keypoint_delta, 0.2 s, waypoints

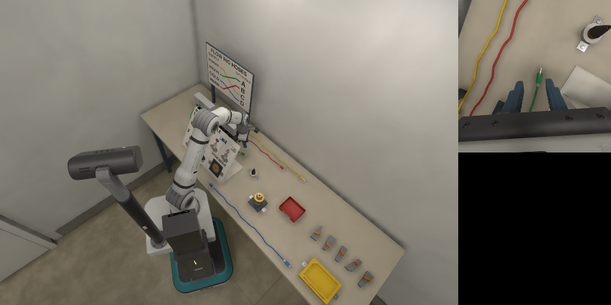R 117 1226 932, 18 98 -4, -26 1 -96, 35. Base. Camera 2195, 1 82 57, 100 -1 0

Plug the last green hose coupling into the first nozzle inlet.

R516532492505502485481501495 B500500500
